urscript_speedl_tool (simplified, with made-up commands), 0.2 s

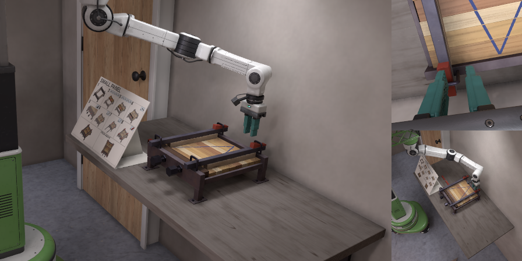R 271 646 1762, 0 100 0, -62 0 79, 28. Base. Camera 842, 3 35 94, 100 -8 0

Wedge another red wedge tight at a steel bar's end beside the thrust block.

speedl(in_tool([0.067, 0.205, -0.020, 0.02, -0.04, 0.27]), a=5)
rq_move(172)
set_base([0.000, 0.000, 0.00])
